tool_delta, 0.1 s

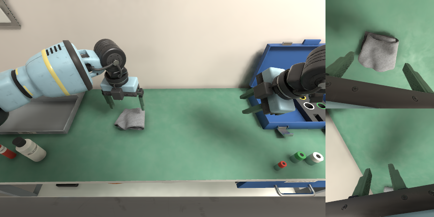R 260 367 323, -25 90 37, 1 38 -92, 38. L -132 447 383, 6 100 -2, 99 -6 -12, 110. Base. Head 0 50. Camera 1393, 0 77 64, 100 0 0

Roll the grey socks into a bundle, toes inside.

R500500499500500500500 L500508500508500500500 B500500500 E501500
